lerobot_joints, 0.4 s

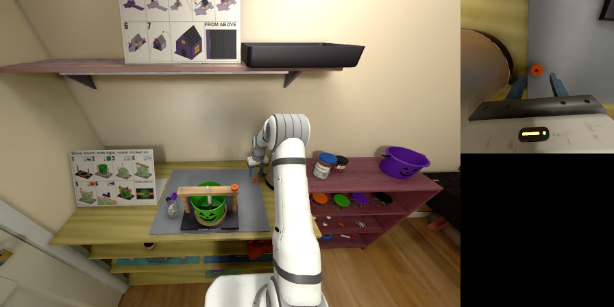R joints 3 43 91 0 47 -11, 652 -34 73, 0 0 -100, -14 99 0, 52. Torso joints 544. Base. Camera 11 146 728, 79 -3 -61, -4 -100 0
{"j1.pos": 3.3, "j2.pos": 42.6, "j3.pos": 90.7, "j4.pos": 0.1, "j5.pos": 47.0, "j6.pos": -11.4, "grip.pos": 47, "t1.pos": 543.7, "forward.pos": 0.0, "left.pos": 0.0, "turn_left.pos": 0.0}

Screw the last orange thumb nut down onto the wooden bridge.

{"j1.pos": 3.2, "j2.pos": 43.0, "j3.pos": 90.9, "j4.pos": 0.0, "j5.pos": 46.2, "j6.pos": -11.1, "grip.pos": 47, "t1.pos": 543.7, "forward.pos": 0.1, "left.pos": 0.0, "turn_left.pos": 0.0}
